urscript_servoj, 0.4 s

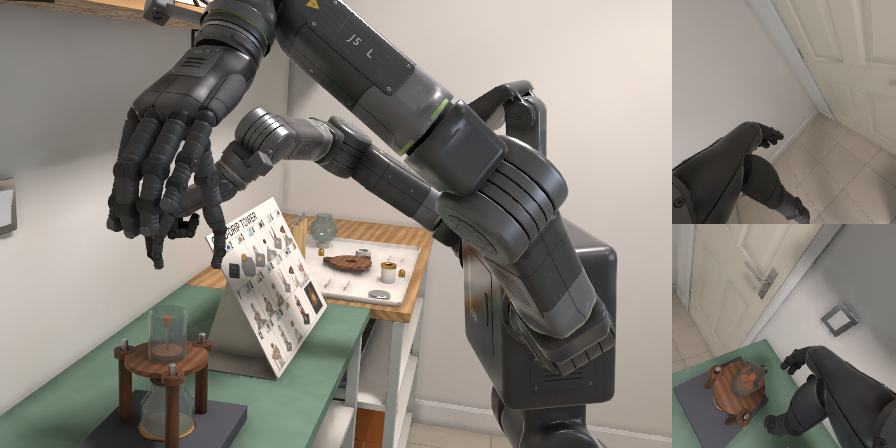R joints 128 11 -95 79 85 -75 58, 573 41 286, 4 0 -100, 98 21 4, 70, tips 15 5 125, 23 91 125, 6 91 125, -10 40 66, -21 39 59. L joints 150 40 -110 51 74 -109 54, 519 482 467, 0 0 -100, -47 -88 0, 96, tips 15 12 123, 21 -106 124, 4 -106 125, -13 -107 122, -28 -104 102. Torso joints 201. Base. Camera 410 1068 597, -6 -97 -23, -100 4 6
servoj([2.2277, 0.1993, -1.6630, 1.3709, 1.4893, -1.3017, 1.0122]) # right
rq_move(68) # right
set_thumb([0.015, 0.005, 0.125]) # right
set_index([0.023, 0.091, 0.125]) # right
set_middle([0.006, 0.091, 0.125]) # right
set_ring([-0.010, 0.040, 0.066]) # right
set_little([-0.021, 0.039, 0.059]) # right
servoj([2.6265, 0.6988, -1.9241, 0.8859, 1.2979, -1.9009, 0.9493]) # left
rq_move(0) # left
set_thumb([0.015, 0.012, 0.123]) # left
set_index([0.021, -0.106, 0.124]) # left
set_middle([0.004, -0.106, 0.125]) # left
set_ring([-0.013, -0.107, 0.122]) # left
set_little([-0.028, -0.104, 0.102]) # left
set_torso([0.201])
set_base([0.000, 0.000, 0.0000])

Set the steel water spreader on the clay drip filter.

servoj([2.2599, 0.5095, -1.6661, 1.7609, 1.4759, -1.3256, 1.1039]) # right
set_thumb([0.015, 0.004, 0.125]) # right
set_index([0.023, 0.090, 0.125]) # right
set_middle([0.006, 0.089, 0.125]) # right
servoj([2.6242, 0.7001, -1.9245, 0.8845, 1.2977, -1.8984, 0.9479]) # left
